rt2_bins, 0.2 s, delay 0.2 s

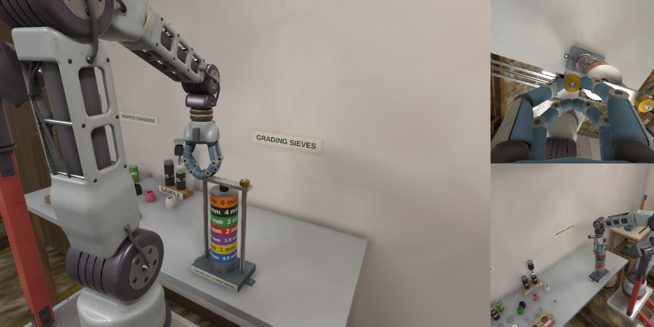R 589 45 320, 0 0 -100, 33 -94 0, 19, tips 18 -17 146, 18 17 146, -18 4 142, -18 -5 142. Base. Camera 6 -414 599, 83 46 -32, 49 -87 3

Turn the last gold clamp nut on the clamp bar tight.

0 128 131 128 129 128 97 248 128 128 128 128 128 128 128 128 128 128 128 128 128 128 128
